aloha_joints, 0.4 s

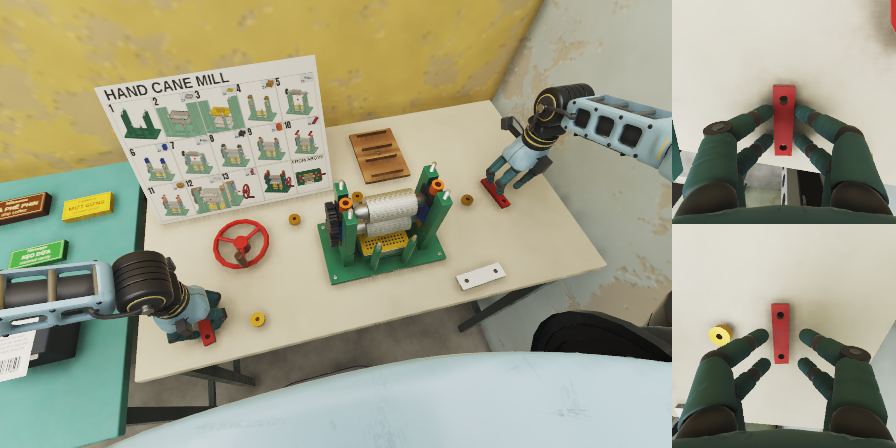R joints 66 66 -91 64 -89 65 -101, 472 -513 48, 0 0 -100, 15 -99 0, 31, tips 19 -24 132, 19 24 131, -19 24 131, -19 -23 131. L joints 81 55 -125 122 -121 59 1, 318 205 17, 0 0 -100, 22 -98 0, 22, tips 18 19 131, 19 -19 131, -19 -20 131, -19 20 131. Torso joints 766. Base. Camera 118 -16 649, 48 -12 -87, -23 -97 0
[1.408, 0.958, -2.185, 2.137, -2.114, 1.023, 0.018, 0.19, 0.018, 0.019, 0.131, 0.019, -0.019, 0.131, -0.019, -0.020, 0.131, -0.019, 0.020, 0.131, 1.148, 1.153, -1.583, 1.122, -1.549, 1.133, -1.755, 0.28, 0.019, -0.024, 0.132, 0.019, 0.024, 0.131, -0.019, 0.024, 0.131, -0.019, -0.023, 0.131, 0.766, 0.000, 0.000, 0.000]

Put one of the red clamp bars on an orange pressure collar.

[1.399, 0.956, -2.186, 2.127, -2.122, 1.013, 0.017, 0.03, 0.018, 0.013, 0.129, 0.019, -0.007, 0.127, -0.019, -0.009, 0.128, -0.019, 0.009, 0.128, 1.148, 1.151, -1.583, 1.119, -1.549, 1.134, -1.756, 0.28, 0.019, -0.024, 0.132, 0.019, 0.024, 0.131, -0.019, 0.024, 0.131, -0.019, -0.024, 0.131, 0.766, 0.000, 0.000, 0.000]
